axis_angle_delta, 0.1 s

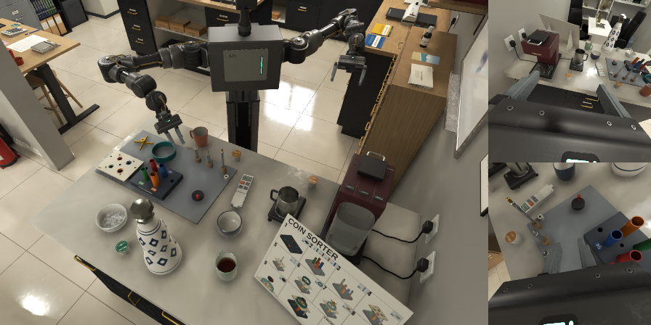R 481 -331 163, 58 39 -71, 56 -83 1, 31. L 338 432 362, 84 -41 -36, -46 -88 -8, 110. Base. Camera 1453 -108 1090, -67 5 -74, 8 100 0

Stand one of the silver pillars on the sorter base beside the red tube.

right position: -2.1 4.9 -0.6; rotation: 0.04 0.00 1.00 15.5
left position: 0.0 0.0 0.0
base: 0.0 0.0 0.0
